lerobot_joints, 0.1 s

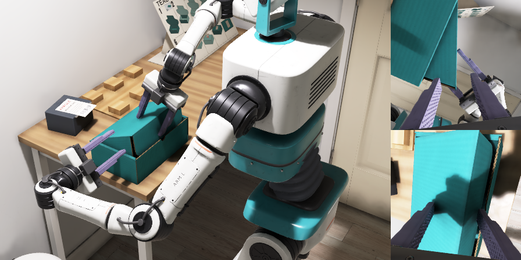R joints 95 5 -102 105 -111 82 15, 433 42 135, 39 0 -92, -92 2 -39, 76. L joints 18 37 -10 71 -52 95 -149, 440 204 153, -1 -100 0, 56 -1 83, 53. Torso joints 369. Base. Camera -460 1179 1106, 45 -69 -57, -84 -54 0
{"right_j1.pos": 95.5, "right_j2.pos": 5.1, "right_j3.pos": -102.4, "right_j4.pos": 105.4, "right_j5.pos": -111.0, "right_j6.pos": 82.0, "right_j7.pos": 14.6, "right_grip.pos": 60, "left_j1.pos": 18.1, "left_j2.pos": 37.5, "left_j3.pos": -9.6, "left_j4.pos": 70.9, "left_j5.pos": -51.8, "left_j6.pos": 95.0, "left_j7.pos": -148.6, "left_grip.pos": 41, "t1.pos": 368.9, "forward.pos": 0.0, "left.pos": 0.0, "turn_left.pos": 0.0}

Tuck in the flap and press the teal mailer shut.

{"right_j1.pos": 95.3, "right_j2.pos": 4.9, "right_j3.pos": -102.8, "right_j4.pos": 105.4, "right_j5.pos": -111.5, "right_j6.pos": 82.0, "right_j7.pos": 15.0, "right_grip.pos": 59, "left_j1.pos": 18.2, "left_j2.pos": 37.4, "left_j3.pos": -9.6, "left_j4.pos": 70.8, "left_j5.pos": -51.8, "left_j6.pos": 95.0, "left_j7.pos": -148.6, "left_grip.pos": 41, "t1.pos": 368.8, "forward.pos": 0.1, "left.pos": 0.0, "turn_left.pos": 0.0}
